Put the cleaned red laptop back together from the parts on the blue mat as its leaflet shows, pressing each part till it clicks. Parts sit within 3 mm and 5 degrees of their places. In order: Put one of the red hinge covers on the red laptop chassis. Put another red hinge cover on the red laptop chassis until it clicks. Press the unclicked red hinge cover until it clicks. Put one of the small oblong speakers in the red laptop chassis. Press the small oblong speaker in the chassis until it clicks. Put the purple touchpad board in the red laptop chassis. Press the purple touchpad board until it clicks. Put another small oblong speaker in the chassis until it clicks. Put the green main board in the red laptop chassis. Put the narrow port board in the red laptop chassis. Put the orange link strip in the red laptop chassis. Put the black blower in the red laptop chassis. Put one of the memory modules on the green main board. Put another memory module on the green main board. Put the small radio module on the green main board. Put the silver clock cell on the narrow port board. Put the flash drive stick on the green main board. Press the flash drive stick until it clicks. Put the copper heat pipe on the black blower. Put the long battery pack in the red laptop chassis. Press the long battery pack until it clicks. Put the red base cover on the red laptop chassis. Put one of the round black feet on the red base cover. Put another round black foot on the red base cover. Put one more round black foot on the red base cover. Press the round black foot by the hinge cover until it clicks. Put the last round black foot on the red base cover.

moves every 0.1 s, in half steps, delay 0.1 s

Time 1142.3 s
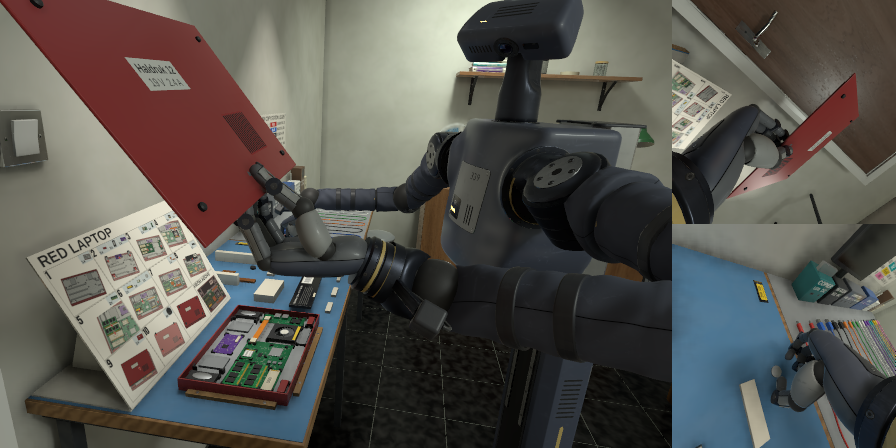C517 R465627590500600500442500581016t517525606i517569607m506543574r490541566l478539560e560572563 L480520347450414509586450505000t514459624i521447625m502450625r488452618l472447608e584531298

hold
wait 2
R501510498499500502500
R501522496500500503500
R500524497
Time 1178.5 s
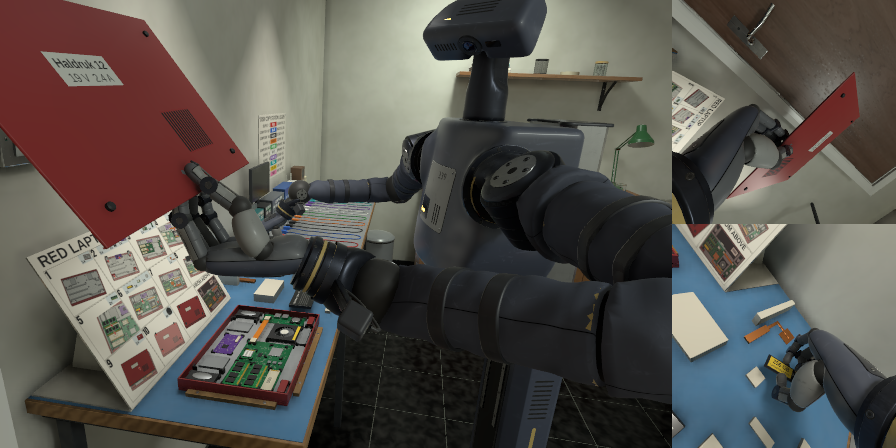C517 R453617538500600500403500478008t518530607i518562608m507544563r490542556l478541551e553567565 L465520346450414509586450505000t515459623i521446625m503449625r488451617l472447608e569531297

R515490395498508499500
R515492395498508499500e476548469
R514494393500510497500e468558460
R514494393500510497500e461560452
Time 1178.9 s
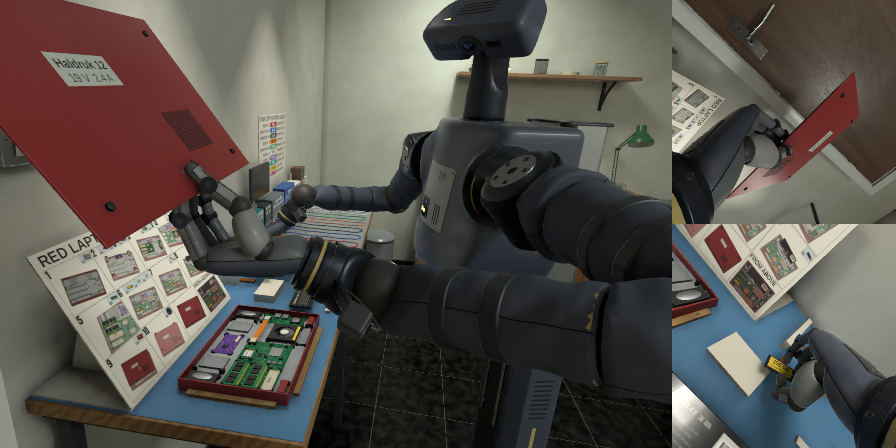C517 R457615514501600500401501485008t518530607i518562608m507544563r489542556l478541551e548578558 L465520346450414509586450505000t515459623i521446625m503449625r488451617l472447608e569531297

R513496394500508497500
R513498394500508497500
R516498394500510497500
R516498394500510497500
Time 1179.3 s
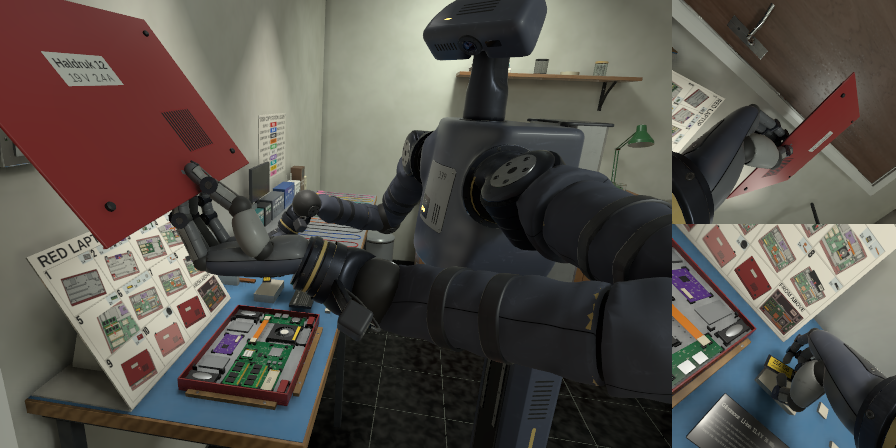C517 R461614491503600500400503492008t518530607i518562608m507544563r489542556l478541551e539591544 L465520346450414509586450505000t515459623i521446625m503449625r488451617l472447608e569531297

R514498393501508498500
R514500393500508500500
R515502395498510499500
R515502395500510497500
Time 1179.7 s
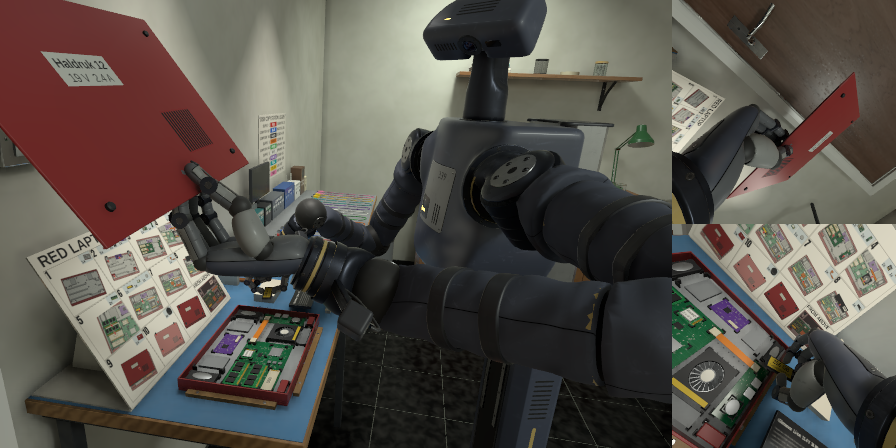C517 R465614467504600500400504499008t518530607i518562608m507544563r489542556l478541551e530601524 L465520346450414509586450505000t515459623i521446625m503449625r488451617l472447608e569531297

R516504394500508497500
R514506393500508497500
R515506395501510498500
R515508395500510500500e479506406
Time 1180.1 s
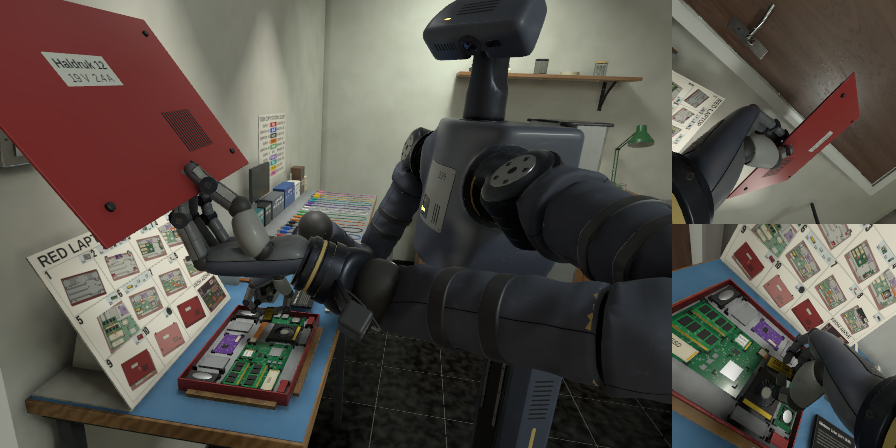C517 R469615444506600500400506507008t518530607i518562608m507544563r489542556l478541551e525605501 L465520346450414509586450505000t515459623i521446625m503449625r488451617l472447608e569531297

R515512395498508499500e485500411
R514514400498508499500e491498413
R512516411500508497500e489492429
R510520427498506499500e476484456
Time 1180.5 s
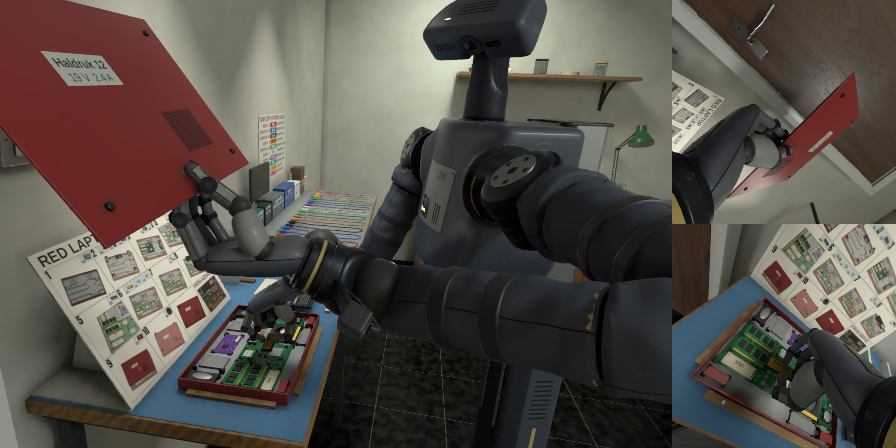C517 R473618421507600499401507513008t518530607i518562608m507544563r489542556l478541551e522605483 L465520346450414509586450505000t515459623i521446625m503449625r488451617l472447608e569531297

R508524450498504499500e473486482
R504526478e483492499
R501520496e494498508
hold
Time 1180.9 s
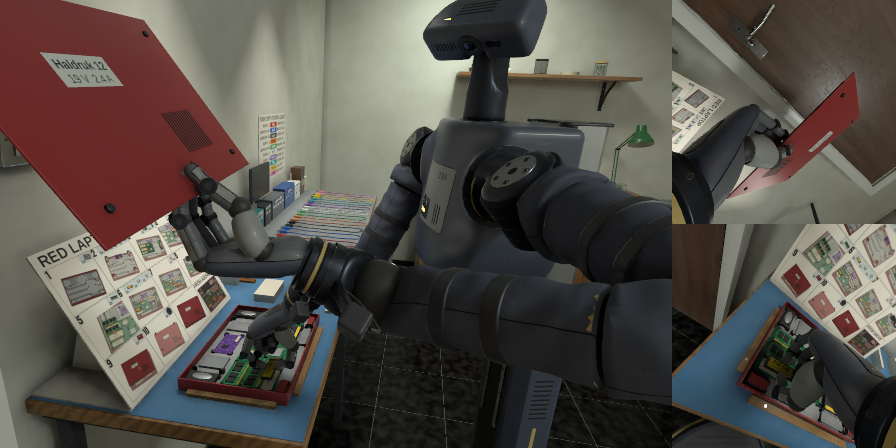C517 R475623412507600499402507516008t518530607i518562608m507544563r489542556l478541551e518603481 L465520346450414509586450505000t515459623i521446625m503449625r488451617l472447608e569531297

hold
hold
hold
hold
R502502501498502503500
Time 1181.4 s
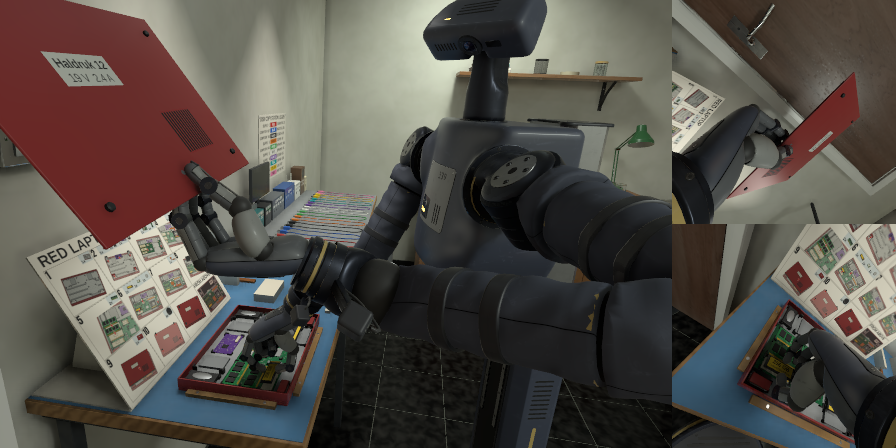C517 R475624412507600499402507516008t518530607i518562608m507544563r489542556l478541551e518603481 L465520346450414509586450505000t515459623i521446625m503449625r488451617l472447608e569531297

R500506500496502505500
R499510502496500505500
R499510502496500505500
R499510502
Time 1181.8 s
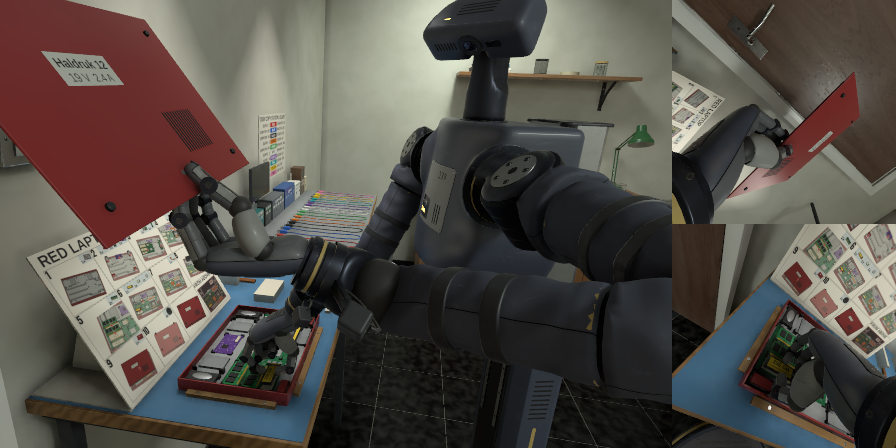C517 R474625412504600496402505517008t518530607i518562608m507544563r489542556l478541551e520604483 L465520346450414509586450505000t515459623i521446625m503449625r488451617l472447608e569531297

R502510501
hold
hold
R500500500
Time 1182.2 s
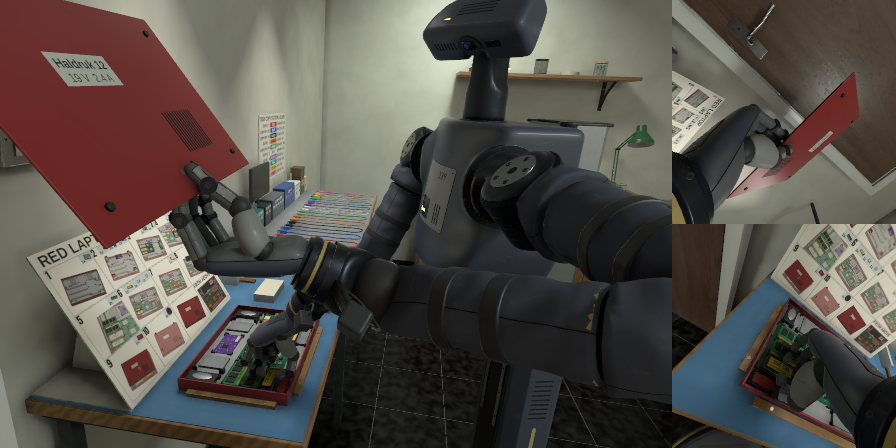C517 R474627413504600495401504517008t518530607i518562608m507544563r489542556l478541551e521604484 L465520346450414509586450505000t515459623i521446625m503449625r488451617l472447608e569531297

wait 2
Ri500496498r500501500
Rt500501499i500499499
Rt500499500i500501500r500499500
Rt500497500i500502500r500499500
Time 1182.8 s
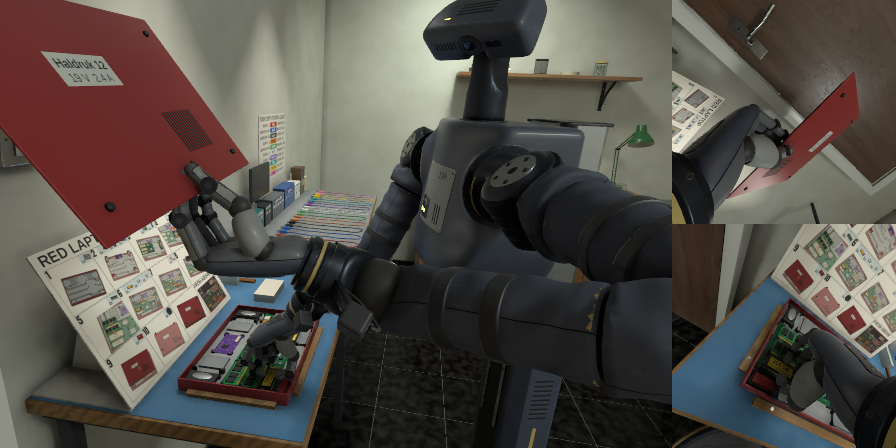C517 R474627412504600495401504517008t518530607i518562608m507544563r490543556l478541551e521604484 L465520346450414509586450505000t515459623i521446625m503449625r488451617l472447608e569531297

Rt500495501i500504500
Rt499496500i499506500m500499504r500500503l500499501
Rm500500506r500499504l501498505
Rt499498499m500500507r500497504
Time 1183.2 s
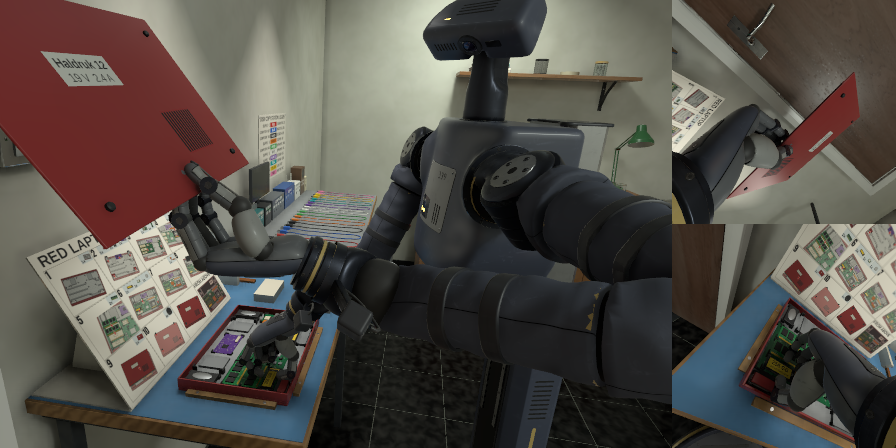C517 R474627412504600495401504517014t518526607i517567608m507544565r490542558l478541552e521604484 L465520346450414509586450505000t515459623i521446625m503449625r488451617l472447608e569531297

R502498501m500500506r500499506 Lt501461476i499524487r500499501
R502492501m500499505l500500502
R500488500i500500499l500500502
R500490500t500501500r500500502 Lt500461476r500499501
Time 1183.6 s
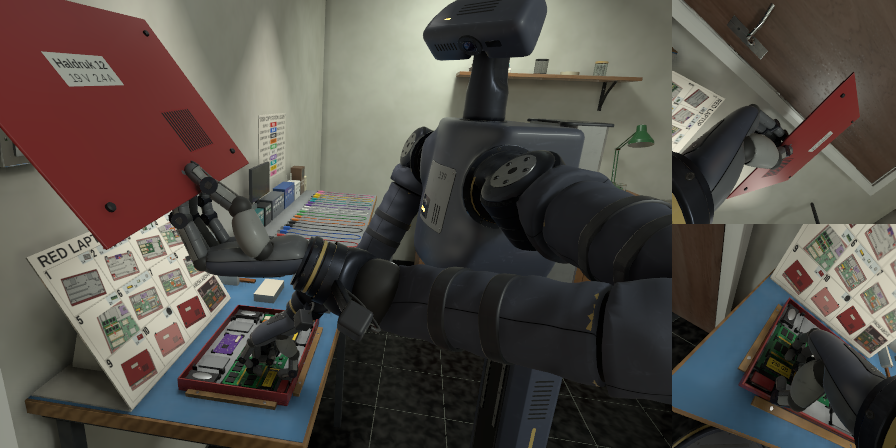C517 R475626413504600495402504517016t517525606i517569608m507543573r490540564l478539557e520604483 L465520346450414509586450505000t514459623i520446625m503449625r488450618l472447608e569531297

Rl500500502
Rr500500501
Rl501500501
Rt500504500i500496500m500501501l501500501
R500500500501500498500t500505500
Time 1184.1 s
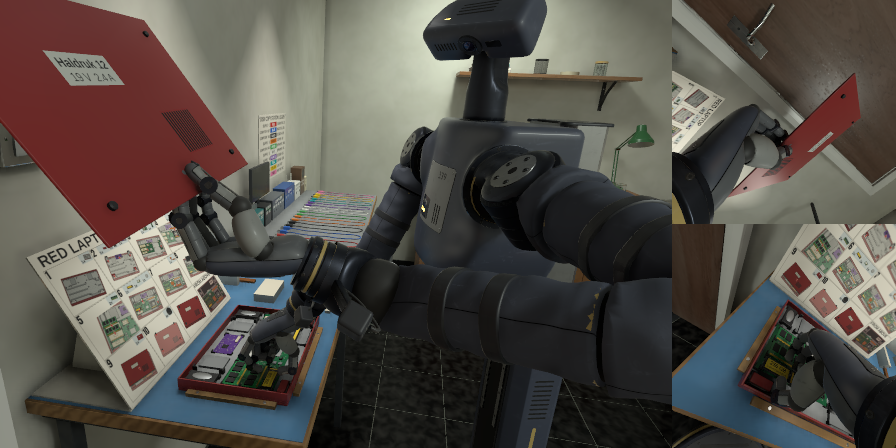C517 R475625413504600495401504517015t517526606i517569607m507543574r490540566l479539559e520604483 L465520346450414509586450505000t514459623i520447625m503449625r488449619l472447608e569531297

R501498498502500497500i500496500
R502498497502500497500i500496500
R503500500i500496500
R502500501501500498500t500501500i500496500
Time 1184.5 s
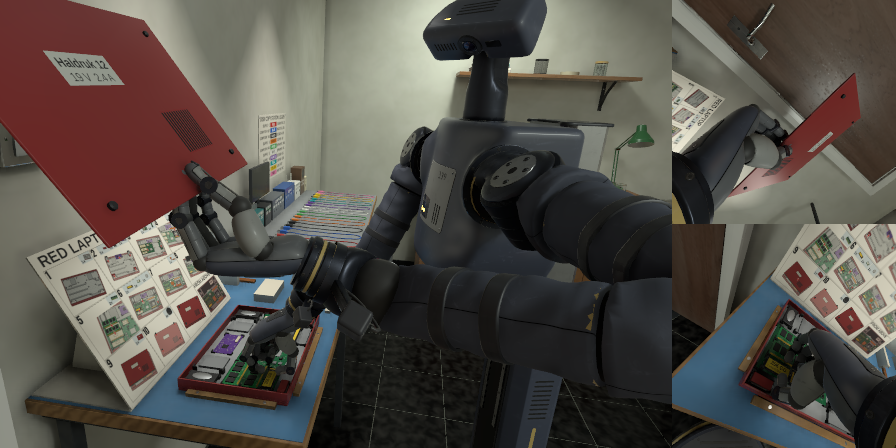C517 R475625412505600497402506517008t517530606i518564607m507544574r490540566l479539560e520603482 L465520346450414509586450505000t514459623i520447625m503449625r488449619l472447608e569531297

R502500501t500503500i500495500
R501500498501500498500t500503500
Rt500504500i500495500
R500504500501500498500i500495500
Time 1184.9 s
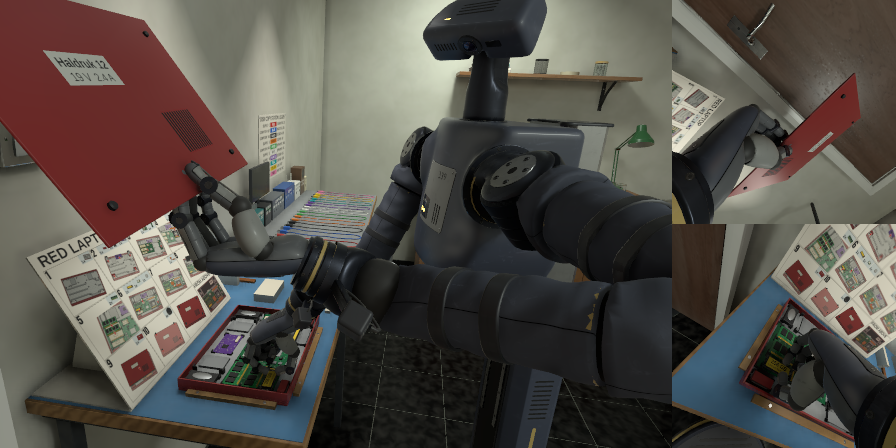C517 R475625412507600498402507517003t517533606i518558608m507544574r490540566l479539560e520603481 L465520346450414509586450505000t514459623i520447625m503449625r488449619l472447608e569531297

R502510501t500503500i500495500
R502512501t500503500i500495500
R500512500t500503500i500497500
R500512500t500503500i500498500
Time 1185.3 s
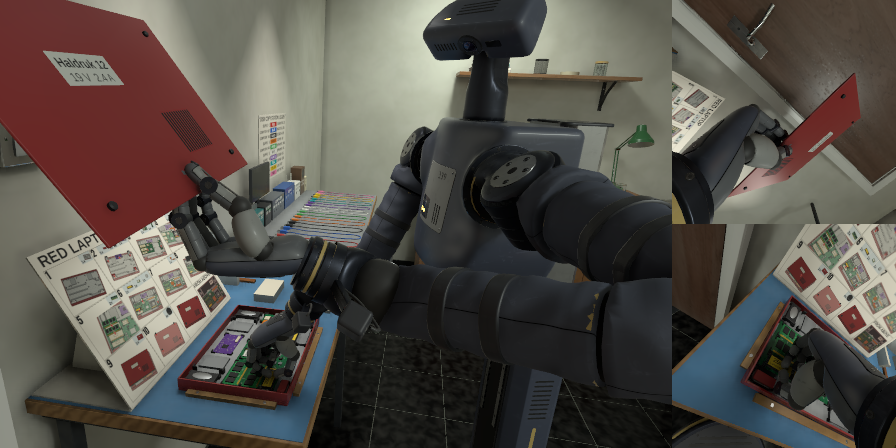C517 R475627412507600498402507517000t517537606i519552607m507544574r490540566l479539560e520604482 L465520346450414509586450505000t514459623i520447625m503449625r488449619l472447608e569531297

R503514500t500504500
R503518500t500504500
R503520500t501504500
Rt501503498i500498499
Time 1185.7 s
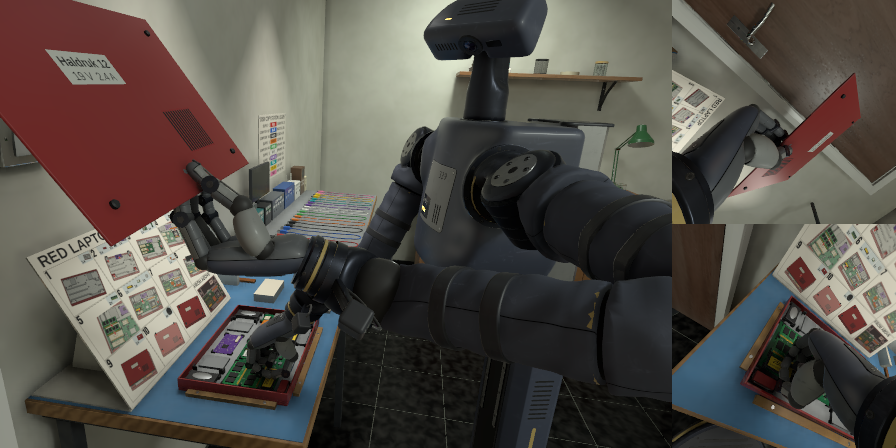C517 R475627412506600498402507517000t517539606i519551606m507544574r490540566l479539560e520604482 L465519346450414509586450505000t514459623i520447625m503449625r488449619l472447608e569530297

Rt502513492i502489494m500500497r500501498l500500498
Rt504521485i504482487r500500497
Rt505524483i505480485m500500497l501500497
R504514498t504522484m500500498r500500498
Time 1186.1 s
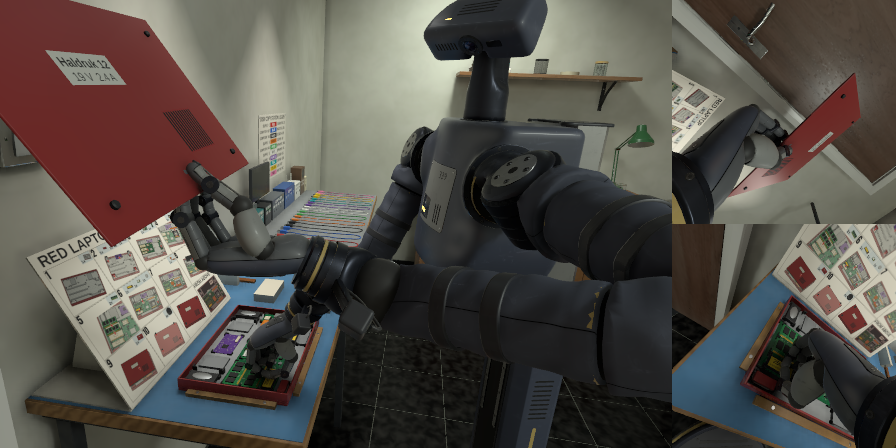C517 R475627412506600497402506517000t517541605i520551606m507544572r490541564l479539558e521604482 L465520346450414509586450505000t514459623i520447625m503449625r488449619l472447608e569531297

R502498501501500498500t502513492i502490492r500500499l501500499
R498478506500500500500t499493500i499510500m499500502r500500502l500500502
R489452527t499479502i497524501e479490514
R481440551t498476503i496524502
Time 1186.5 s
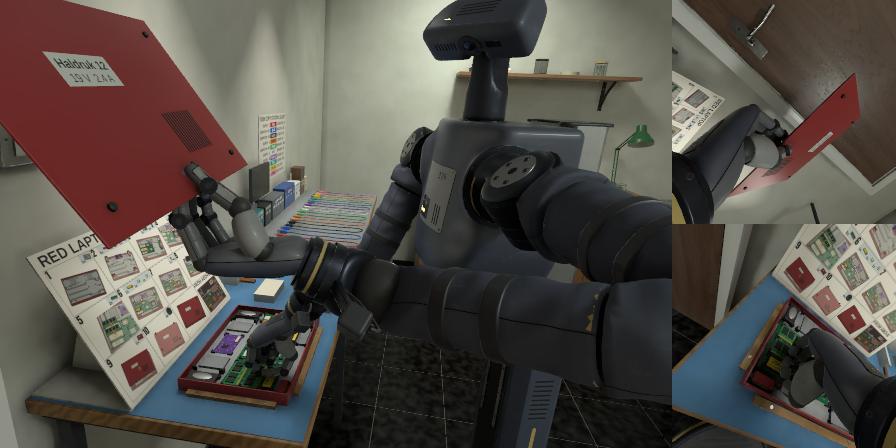C517 R474624413506600497402506517000t517539604i519555605m506544572r490540564l479539558e519603483 L465520345450414509586450505000t514459623i520447625m503449625r488449619l472447608e569531297

R473446572500500497500t499482502i497517502m500500502r500500502l500500502
R468458584t499492500l500500501
R466468590i500502500
R466476594501500498500t500499500e491488571
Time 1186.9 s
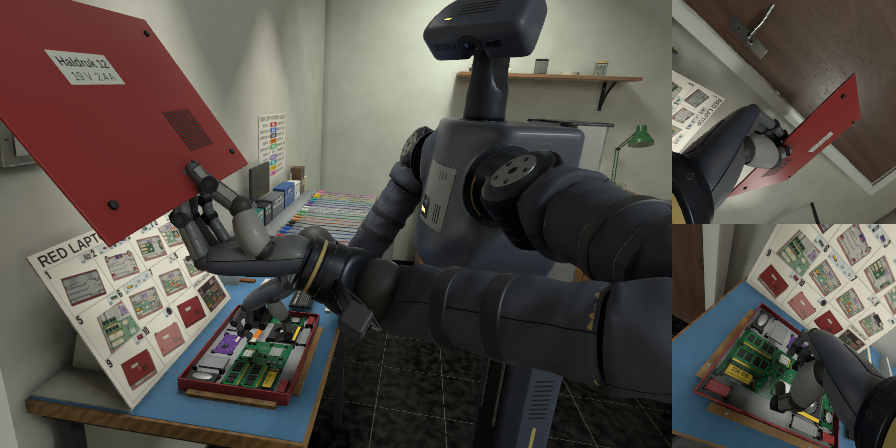C517 R468613429507600497402507517028t515517607i516577608m506544574r490540566l479539560e515601495 L465520346450414509586450505000t514459623i520447625m503449625r488449619l472447608e569530297

R464482596e494486574
R464484596501500498500e498486572
R466488594
R464490596500500497500
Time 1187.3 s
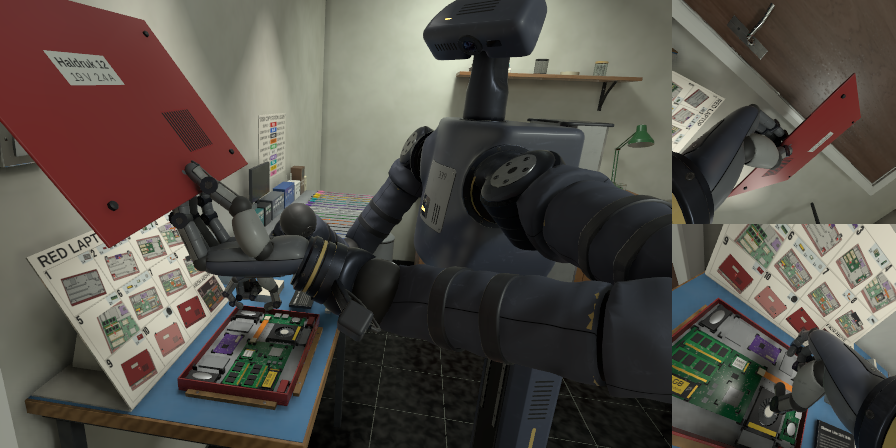C517 R459609450508600498402509517029t516517607i516577608m506544574r490540566l479539560e514598511 L465520346450414509586450505000t514459623i520447625m503449625r488449619l472447608e569531297

R466494597
R464496596
R464498596501500498500
R464500596
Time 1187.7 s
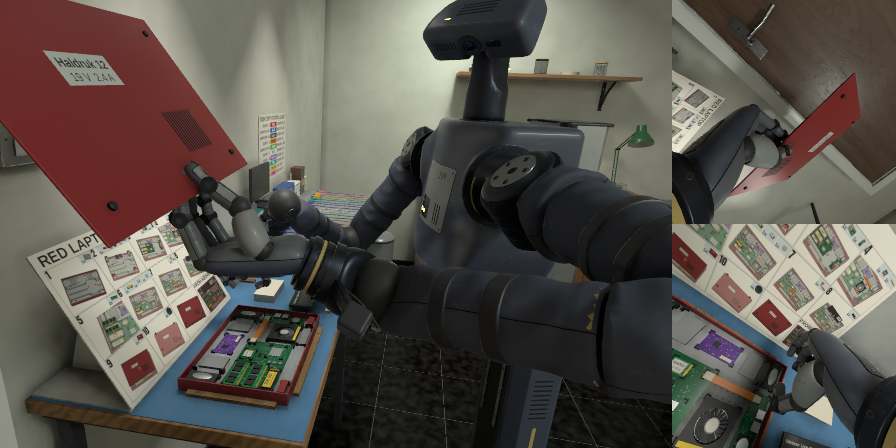C517 R451608469510599497402510517029t516517607i516577608m506544574r490540566l479539560e516595521 L465520346450414509586450505000t514459623i520447625m503449625r488449619l472447608e569531297

R464502596e517472561
R464504596500500500500
R466506597
R466510597500500497500
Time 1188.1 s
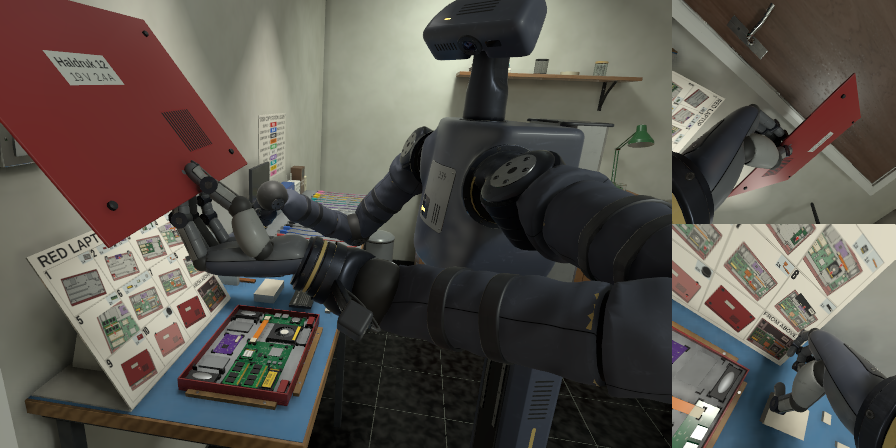C517 R442609492511599498402511517029t516517607i516577608m506544574r490540566l479539560e520588537 L465520346450414509586450505000t514459623i520447625m503449625r488449619l472447608e569530297

R466512594
R464514593
R466520594500500500500
R467524593501498498500
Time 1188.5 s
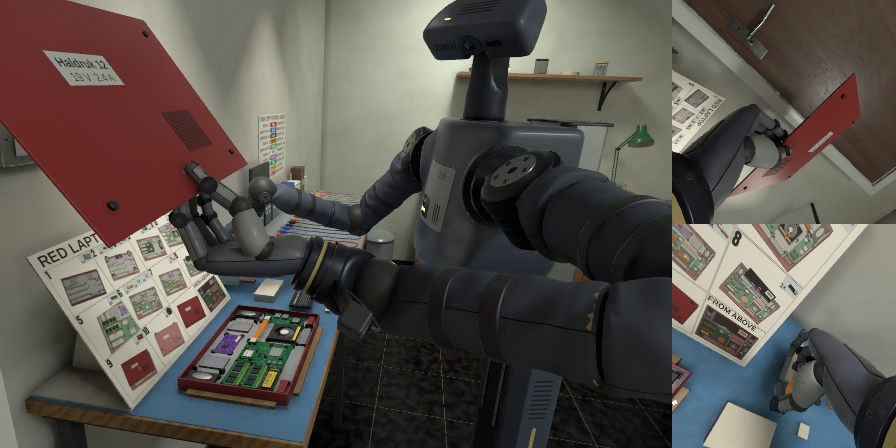C517 R433612513513599497402513516029t516517607i516577608m506544574r490540566l479539560e521584543 L465520346450414509586450505000t514459623i520447625m503449625r488449619l472447608e569530297

R468530589
R471536578500500500500
R478540559
R486544537
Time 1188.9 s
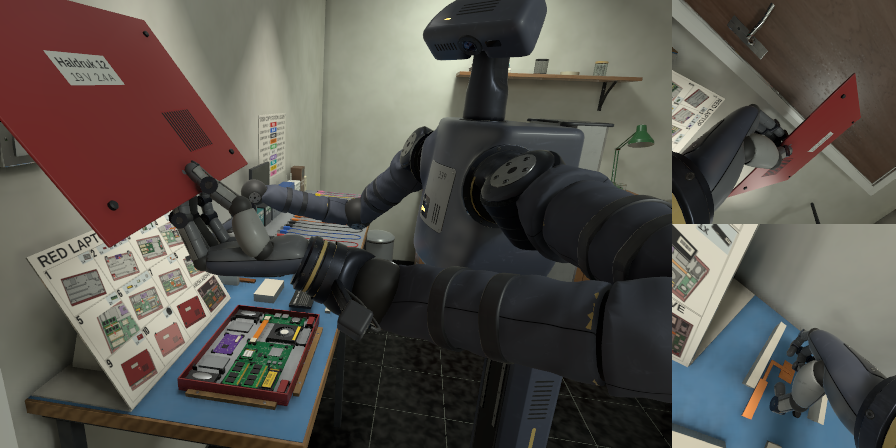C517 R426619531514599497402514516029t516517607i516577608m506544574r490540566l479539560e520581545 L465520346450414509586450505000t514459623i520447625m503449625r488449619l472447608e569530297

R495538519
R500528507
hold
hold
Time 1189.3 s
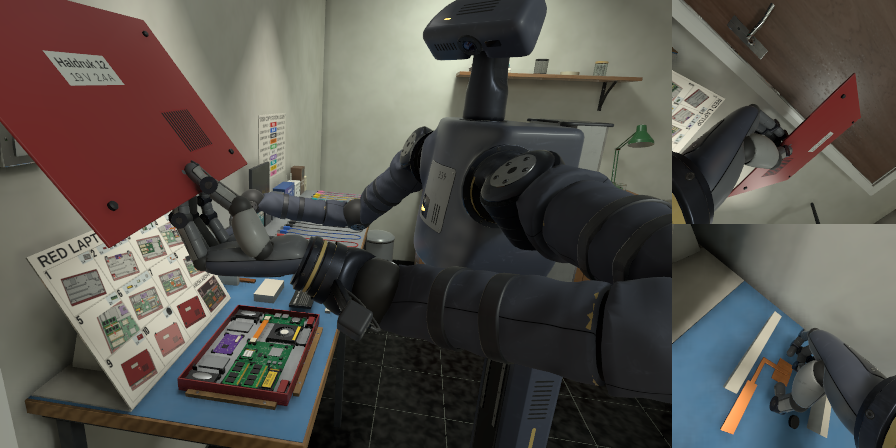C517 R424626535514599497402514516029t516517607i516577608m506544574r490540566l479539560e521582544 L465520346450414509586450505000t514459623i520447625m503449625r488449619l472447608e569530297

R500500500
R500500500
hold
hold
R497508498
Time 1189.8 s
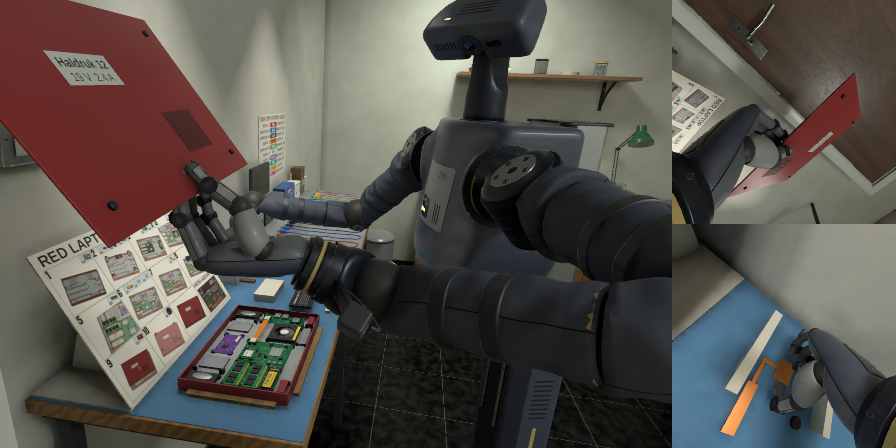C517 R424626535514599498402514516029t516517607i516577608m506544574r490540566l479539560e521582544 L465520346450414509586450505000t514459623i520447625m503449625r488449619l472447608e569530297

R495518496
R498520496501498498500
R501516498
R500508500500500500500
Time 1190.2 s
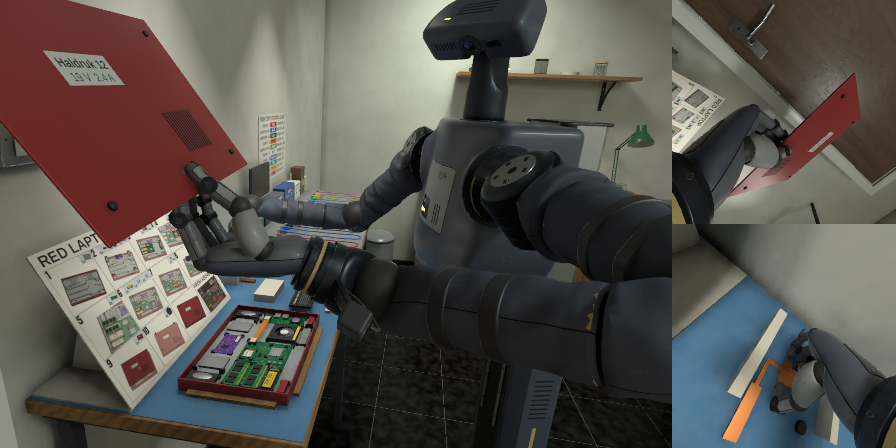C517 R424630534514599498402514515029t516517607i516577608m506544574r490540566l479539560e520583543 L465520346450414509586450505000t514459623i520447625m503449625r488449619l472447608e569530297

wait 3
R502500501
R502502501
R508502499
R514504498
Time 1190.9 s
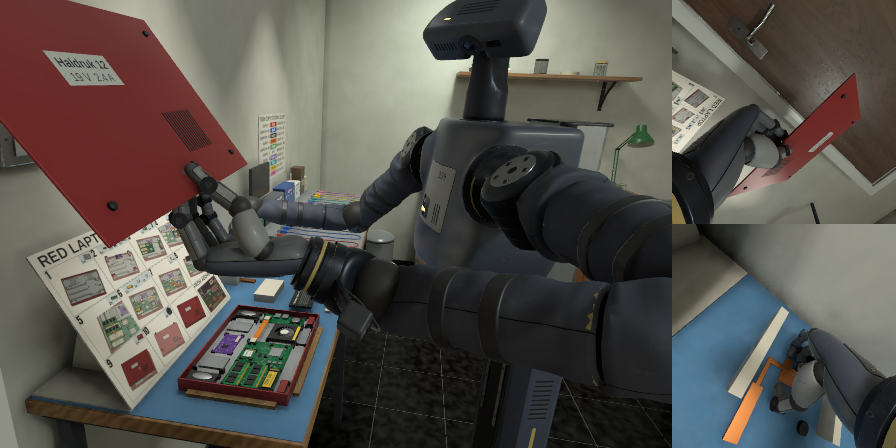C517 R424631534514599498402514515029t516517607i516577608m506544574r490540566l479539560e521584543 L465520346450414509586450505000t514459623i520447625m503449625r488449619l472447608e569530297

R517502498
R518502496
R515502497
R515500497
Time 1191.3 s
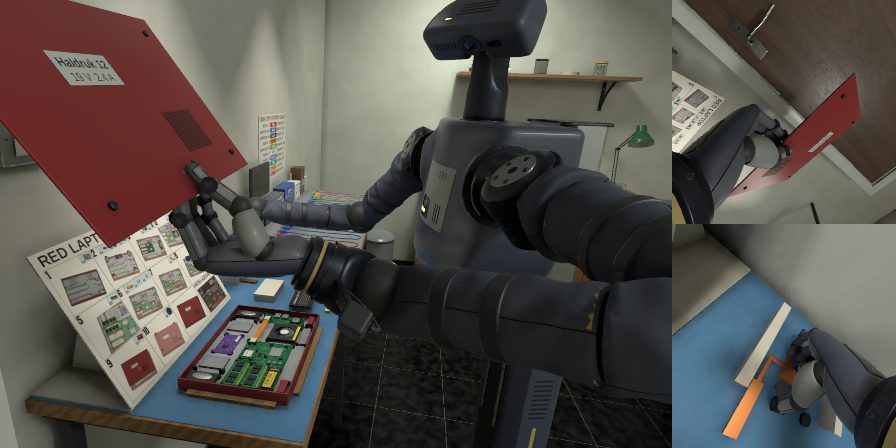C517 R427631534514599498402514515029t516517607i516577607m506544574r490540566l479539560e524584545 L465520346450414509586450505000t514459623i520447625m503449625r488449619l472447608e569530297

R515500497
R514502498
hold
Ri499500501
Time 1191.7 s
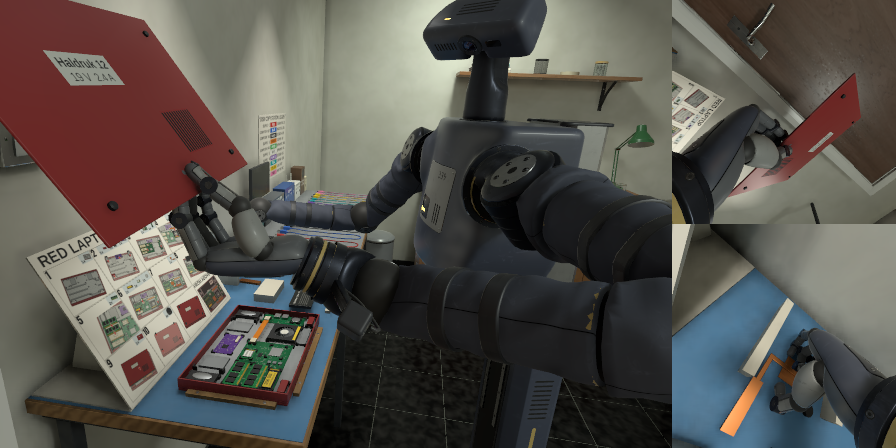C517 R430631533514599498402514515029t516517607i516577607m506544574r490540566l479539560e526584546 L465520346450414509586450505000t514459623i520447625m503449625r488449619l472447608e569530297

hold
hold
R499484502
R496468502
R496466502
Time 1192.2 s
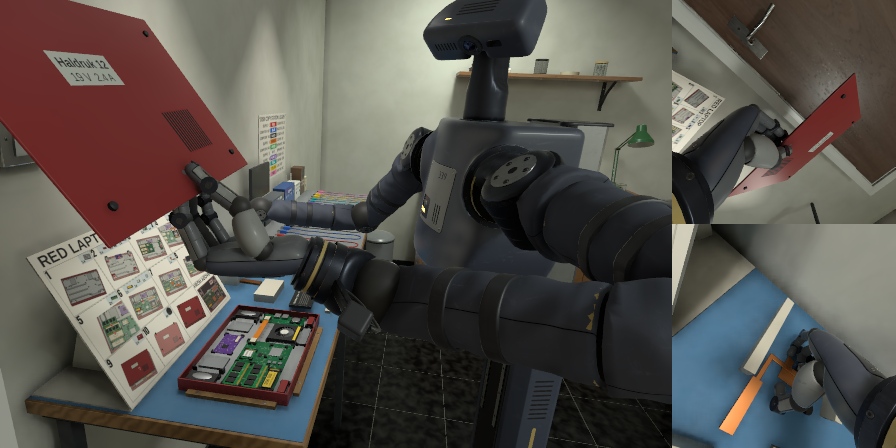C517 R430628534514599498402514515029t516517607i516578608m506544574r490540566l479539560e526583546 L465520346450414509586450505000t514459623i520447625m503449625r488449619l472447608e569531297

R497474500i500500499 Lt502462476r500501500
R497484500
hold
hold
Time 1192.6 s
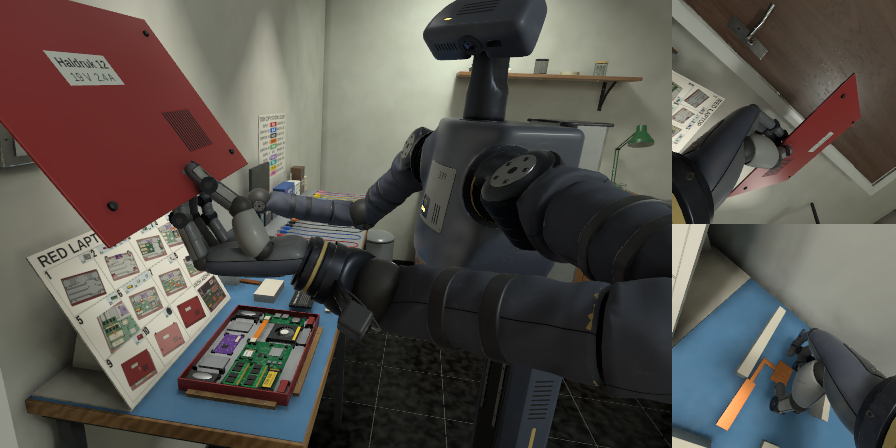C517 R429624533514599498402514515029t516517607i516577607m506544574r490540566l479539560e525582547 L465520346450414509586450505000t514459623i520447625m503449625r488450619l472447608e569530297

hold
R504496498499510502500t501506499i501495500
R508492496500522503500
R512492491500534503500i501495500
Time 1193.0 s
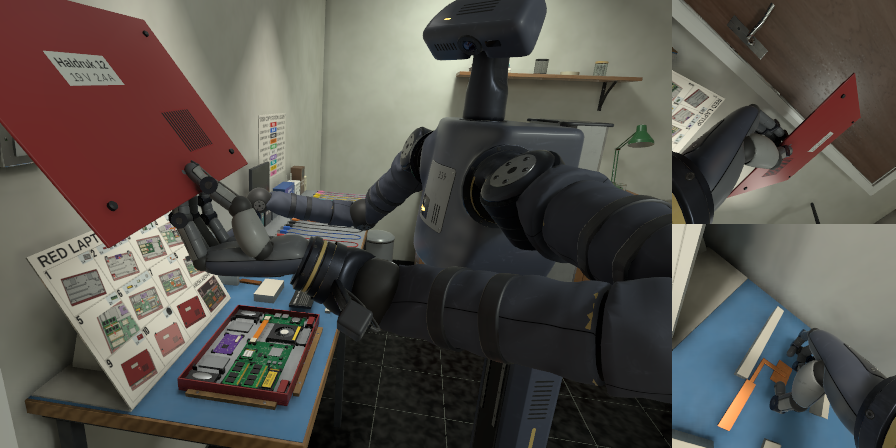C517 R430623533513599497403514521025t516519607i516575607m506544574r490540566l479539560e525583547 L465520346450414509586450505000t514459623i520447625m503449625r488450619l472447608e569530297

R513496490500544503500i500495500
R514498488502550504500
R517498488503554502500t500499500
R517498488503554502500t500504499i501494498m500500499r500500499l500500499
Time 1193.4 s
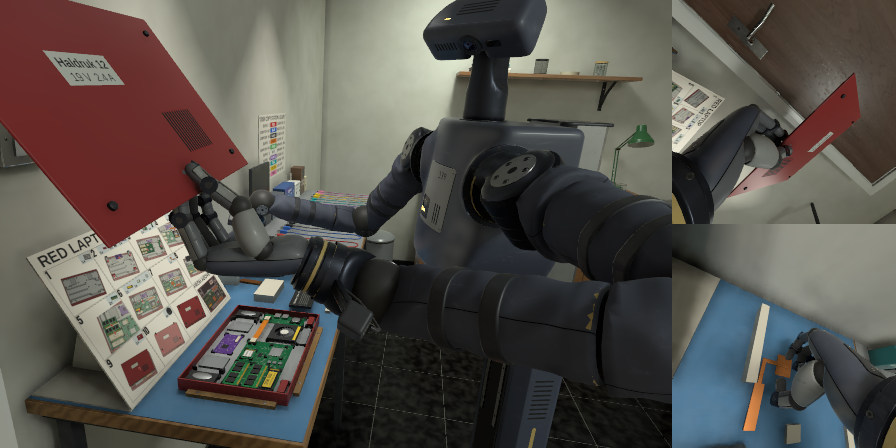C517 R433622531509599494415511552019t517523606i517569607m506544574r490540566l479539560e526587543 L465520346450414509586450505000t514459623i520447625m503449625r488450619l472447608e569530297

R515498487503554502500t500502500i500499500m500499500r500501500l501500500
R515500487503554502500t501504499i501496499m500500499r500500499
R515500487504554501500t501500501i500502501m500500501r500500501l500500501
R515502487504554501500
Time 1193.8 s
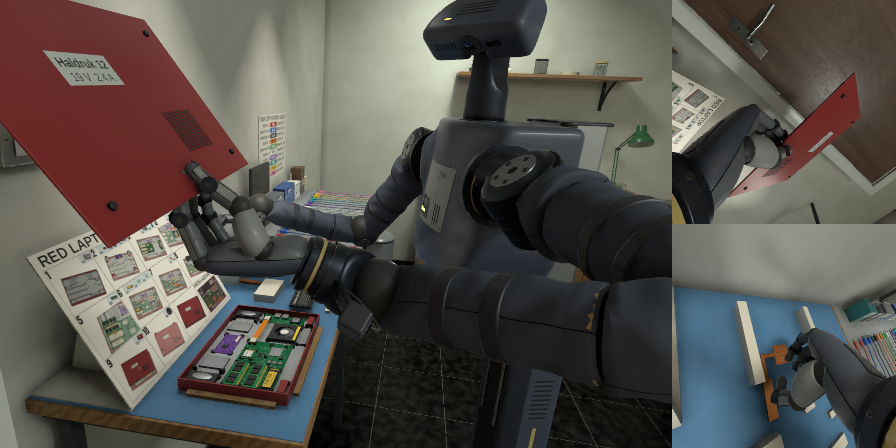C517 R436622528503600493444507582014t517526606i518566607m506544574r490540566l479539559e524592536 L465520346450414509586450505000t514459623i520447625m503449625r488450619l472447608e569530297

R515502487504554501500t500499501
R515504487506556499500
R513504487506554499500
R510504487504550501500r500500499e475530401
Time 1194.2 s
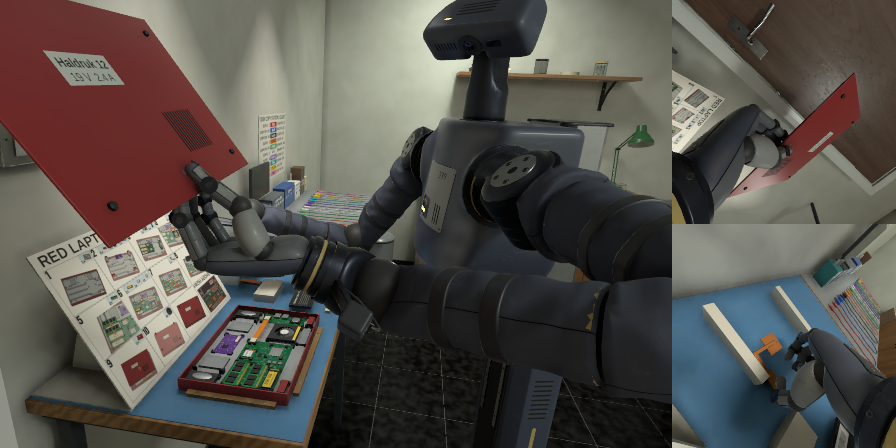C517 R440623526500600496483504598016t517525607i518568607m506544575r490540567l478539560e520595525 L465520346450414509586450505000t514459623i520447625m503449625r488450619l472447608e569530297

R511504489503548500500e477538359
R515512487502542497500e481522377
R513514490505534496500e483504417
R508516496504520498500e492500454
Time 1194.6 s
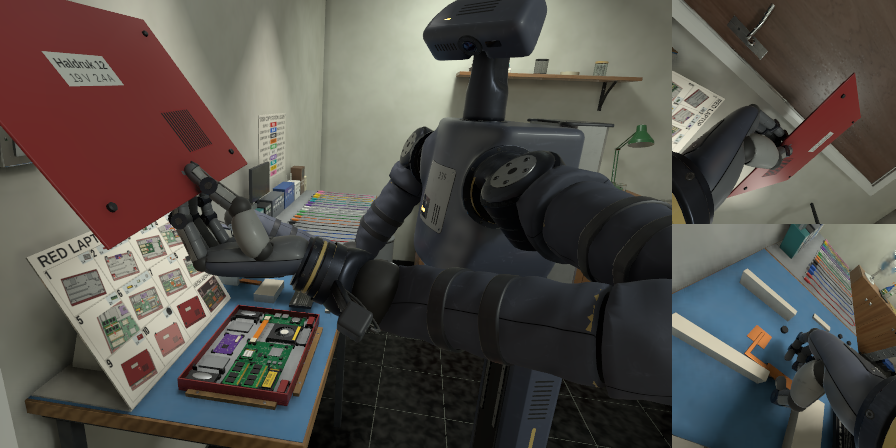C517 R443624523499600499520501598016t517525607i518568607m506544575r490540566l478539560e515601498 L465520345450414509586450505000t514459623i520447625m503449625r488450619l472447608e569530297

R503520500501508498500
R502514501
hold
hold
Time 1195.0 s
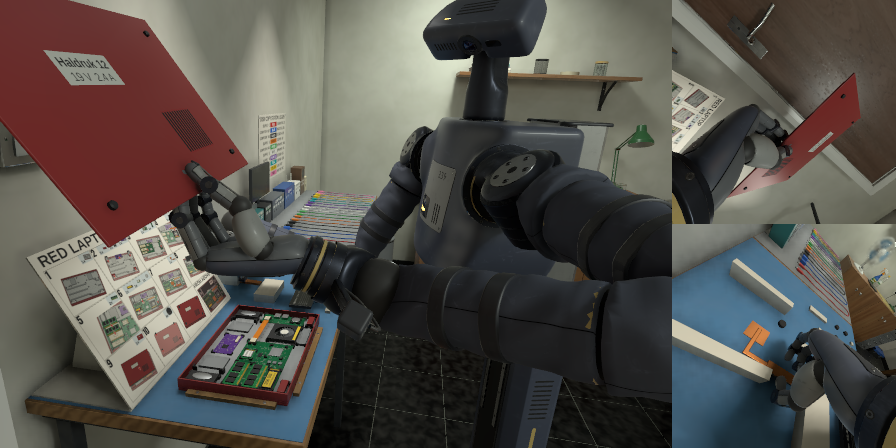C517 R443627523500600499524501597016t517525607i518568607m506544575r490540566l479539560e515601496 L465520346450414509586450505000t514459623i520447625m503449625r488450619l472447608e569530297

R500500500
hold
hold
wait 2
R501510498502502501500
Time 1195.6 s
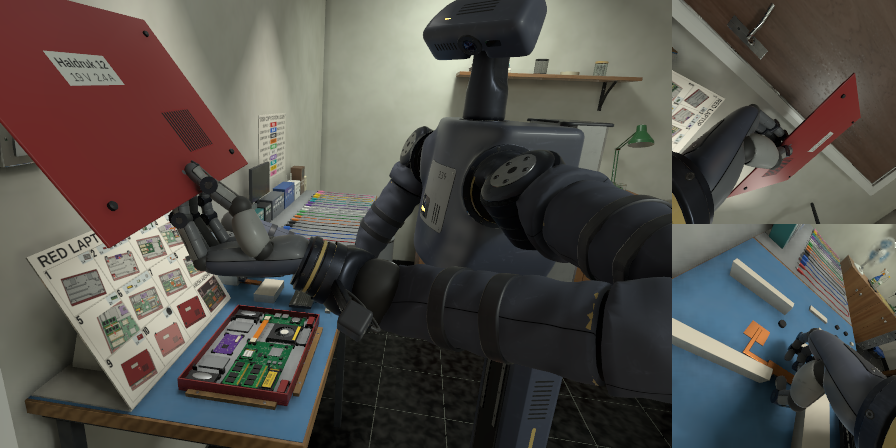C517 R443627523500600499524501597016t517525607i518568607m506544575r490540566l478539560e515601496 L465520346450414509586450505000t514459623i520447625m503449625r488450619l472447608e569530297

R501522498
R501524498500502500500
R500518500
hold
